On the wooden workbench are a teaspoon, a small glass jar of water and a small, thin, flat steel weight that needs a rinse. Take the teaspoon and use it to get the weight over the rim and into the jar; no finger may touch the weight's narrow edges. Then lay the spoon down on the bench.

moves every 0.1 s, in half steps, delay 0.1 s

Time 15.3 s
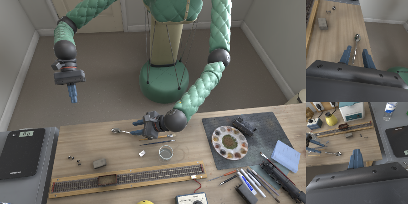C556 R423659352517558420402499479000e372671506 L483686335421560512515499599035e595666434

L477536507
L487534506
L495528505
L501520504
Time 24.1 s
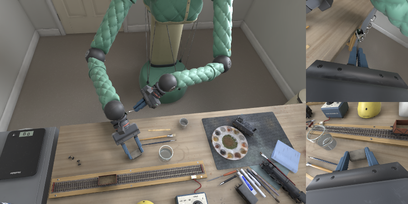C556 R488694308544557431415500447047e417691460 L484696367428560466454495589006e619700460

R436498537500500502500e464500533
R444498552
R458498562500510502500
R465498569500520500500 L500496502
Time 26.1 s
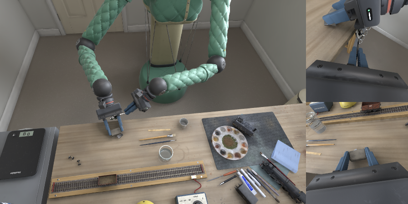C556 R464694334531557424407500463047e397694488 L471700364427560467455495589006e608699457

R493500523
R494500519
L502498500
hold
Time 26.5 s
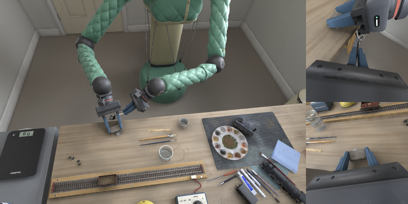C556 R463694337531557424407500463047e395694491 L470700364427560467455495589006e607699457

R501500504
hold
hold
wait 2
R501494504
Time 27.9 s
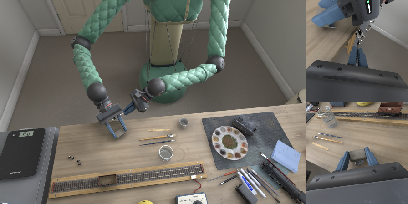C556 R472693330552558437423500436047e395685479 L470700364427560467455495589006e607699457

R522500487500478500500
R512506496
R503512504 L501496504
R491508511
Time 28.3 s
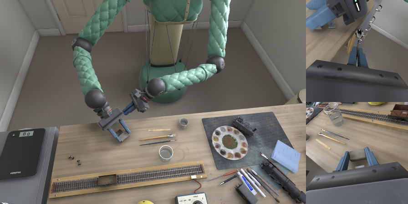C556 R475695329558558443430500429047e397685476 L470700364427560467455495589006e607699457

R484500518
R477498523500506502500
R469498526500514502500
R467498528500524502500e486508534
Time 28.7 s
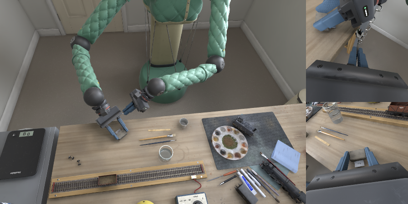C556 R471695332556558441428500431047e394685479 L470700364427560467455495589006e607699457

R469498528500530502500
R477498525500524500500 L502496502
R484496520500514500500
R490496513
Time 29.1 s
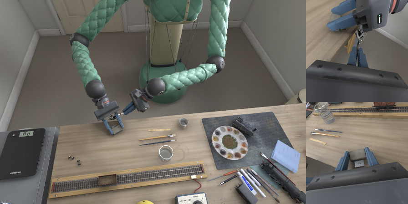C556 R464695338545557431416500445047e389686489 L470700364427560467455495589006e607699457

R497496506500502502500
hold
hold
R497496508 L498496498
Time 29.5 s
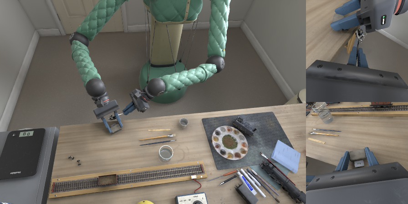C556 R464695338544558431416499446047e389686490 L470700364427560467455495589006e607699457

R492494515 L496496497
R489494522 L494496497
R489496524 L494496497500498500500
R491496521
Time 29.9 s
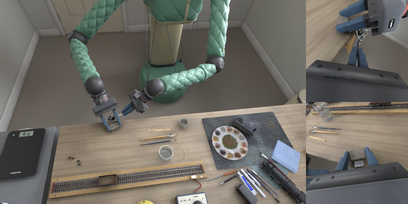C556 R461695342544558431416499446047e386685493 L469700363427560467455495589006e606698457

R489496522 L500496500
R489496522
R491496521
R492496517
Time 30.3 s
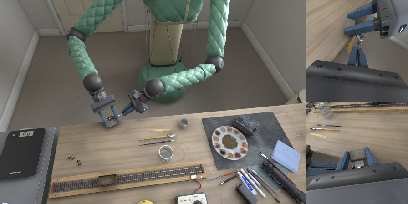C556 R459695346544558431416499446047e383683497 L468700363427560466455495589006e605698457

R496494513 L502496502
R499496508
hold
R500496502
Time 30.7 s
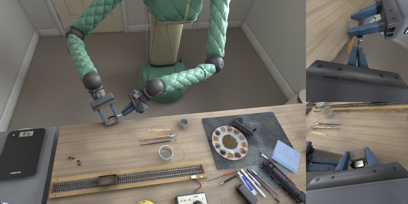C556 R458695348544558431416499446047e382682499 L469700363427560466455495589006e605698456

R500496502
hold
hold
hold
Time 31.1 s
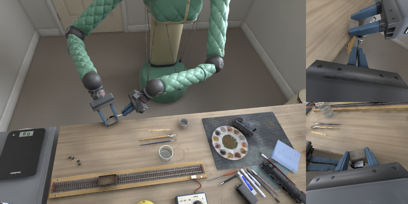C556 R458695348544558431416499446047e382682499 L469700363427560466455495589006e605698456

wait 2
R502496502
hold
R502496502
hold
R504496499
R511490489
R519482475
R527466458500502500500
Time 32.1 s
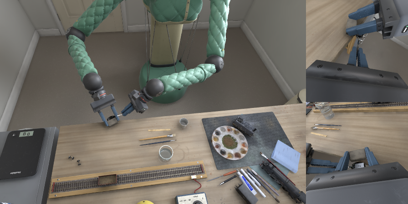C556 R459695346544558431416500446047e383683498 L469700363427560466455495589006e606698457

R529456442 L504496503
R508468424500508500500 L515492508
R486482411500514500500 L528486510
R473494405498516500500 L544478512
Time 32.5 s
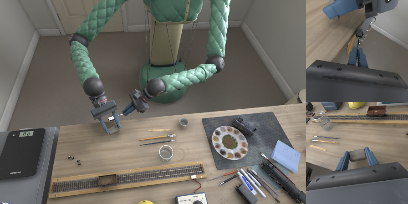C556 R461688328540558429413500451047e393685481 L471699364427560466455495589006e608698457

R467498403498516500500 L560472512
R465498406498516500500 L572466509500500502500e547502508
R466500408498518500500 L579460502500496502500e549500506
R471508419500516500500 L577454488500488500500e542494498
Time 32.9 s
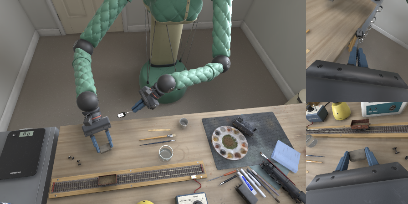C556 R454689307531558425408500462047e403684467 L486693365428560465453494588006e620699459

R475516435500512500500 L573448470498482498500e529488492
R483522464498508500500 L563444455498476498500
R495526491 L559444446498472498500
R498516502 L561450442498472498500
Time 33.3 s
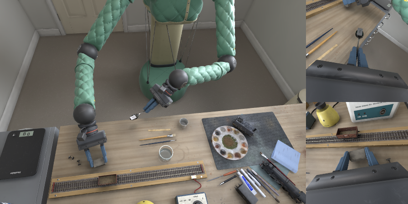C556 R451693297527558423406500467047e408684461 L499684357434560455441495581006e625697458

R500504502 L567456439496474499500
L569472441498476498500
L573486442498480498500
R500496502 L573492442498482498500
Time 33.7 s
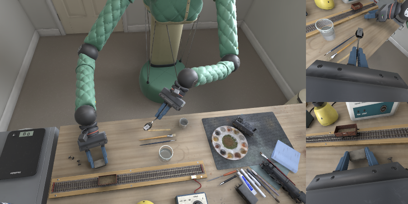C556 R451695297527557423406500467047e409685462 L516676342445560442426498567006e630692455

L575494444498484498500
L568496451498486498500
L553498461498488500500
L540496470498492500500
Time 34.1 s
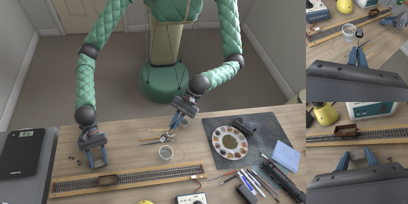C556 R451695297527557423406500467047e409685462 L530676331452560436419499559006e634690454

L530496480500494500500
L515496492
L506496499
R501496504
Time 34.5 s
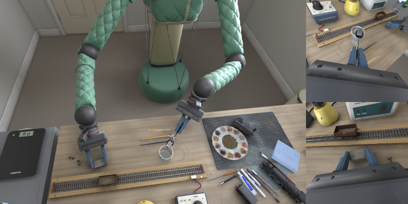C556 R451695297527557423406500467047e409685462 L533676328454560434418499557006e635689453

L502496502498500500500
hold
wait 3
L500496502
L498496502
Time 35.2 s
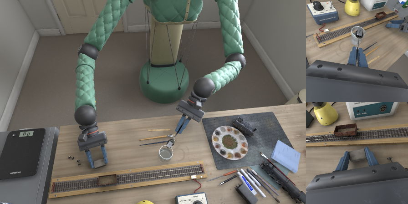C556 R451695297527557423406500467047e409685462 L534676328454560434418499557006e635689454

hold
hold
hold
R502496502500500500533 L502492500507500495500
L499488496517498488500e473468467
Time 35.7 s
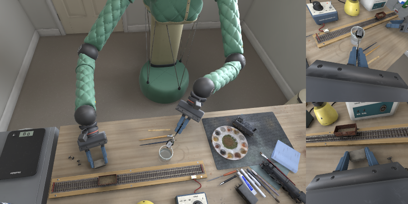C556 R451695297527557423406500467047e409685462 L533676328454560434418499557006e635689453

L497486494520498485500
L497486494524500483500
L499484494524500483500
R501490504 L497482496524500485500
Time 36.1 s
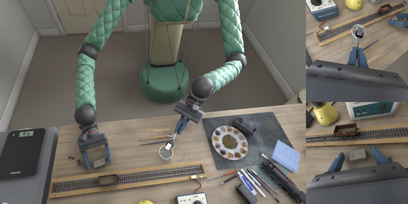C556 R451696297527557423406500467080e409685462 L533675326462573443417500556006e631681446

R499478508 L496484499524500485500
R496462517 L497482496524500483500
R486444528500502500500 L497484494524500483500
R475432540 L495484495524500485500
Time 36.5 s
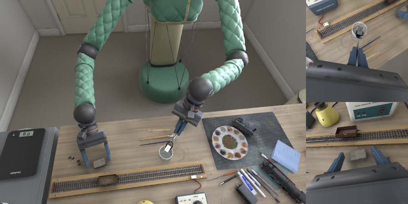C556 R450690299527557423405500467080e405683464 L532672324473588460417500556006e622666435

R458434552500504500500 L495486493524500485500
R443442560500508500500 L495486493524500483500
R436452563500510500500 L495486493524500483500
R432458565500510500500e456488548 L495486491524500485500
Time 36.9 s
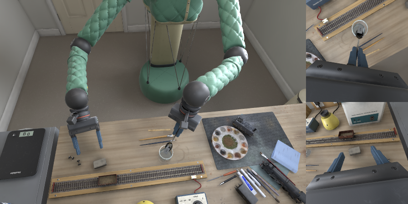C556 R441679309524557422404500471080e396680470 L530670323483596476417500556006e615657430

R430458566500510500500 L495488493521500487500
R432458565500510500500 L497490496515500488500
R430458566500510500500 L500492498509500493500
R432460565500510500500
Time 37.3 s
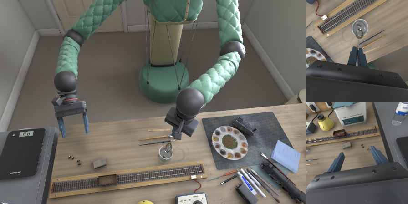C556 R426671323518557420402500479080e384675484 L529668320493599491417500556006e605645425

R437462561500510500500
R444466554500508502500
R459474540500506502500 L502498502500500500500
R473482526500504500500
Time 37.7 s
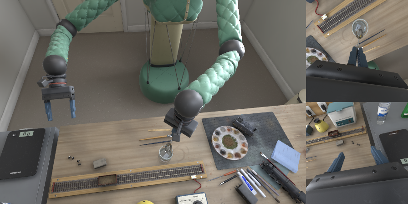C556 R412663336512557419401500486080e373668497 L529668320494600493417499556006e604644425

R484490514
R495494507
hold
hold
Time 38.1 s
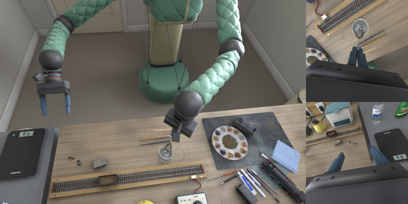C556 R407661339510557419401500487080e370665501 L529668320495600493417500556006e604644425

hold
hold
L503496504
hold
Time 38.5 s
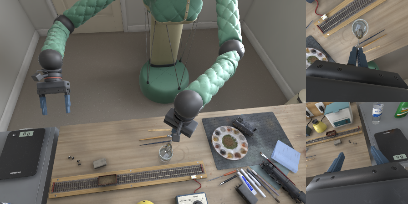C556 R407661339510557419401500487080e370665501 L529668320495600493417500556006e604644425

R501496504
R501496504 L503496504
hold
hold
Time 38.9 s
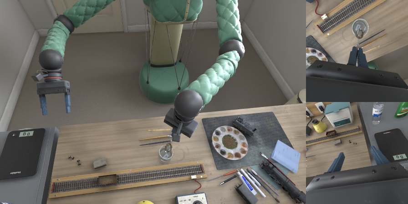C556 R407661339510557419401500487080e370665501 L529668320495600493417500556006e604644425

L505482509494500503500
L506470517489500508500e513520506
L493474521481498513500
L466486521476496515500
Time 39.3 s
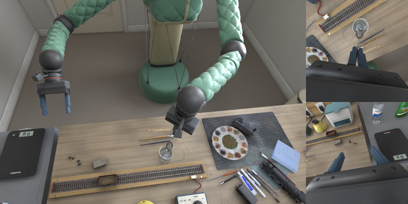C556 R407661339510557419401500487080e370666501 L530664322491599487417500556006e609649427

R500496502 L438502516472494516500
L415518515470492516500
L407526514470492516500e463554523
L407528514468492518500e457558526
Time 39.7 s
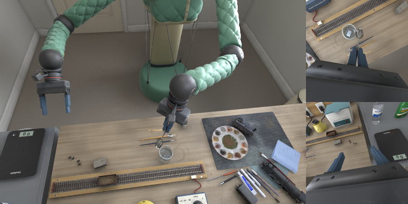C556 R407661339510557419401500487080e370666501 L517666325482593468415501552006e609657430

L411534514470492516500e470540520
L411542514472492516500e481518511
L413544513474492516500e490498499
L415550515476494513500e487488494
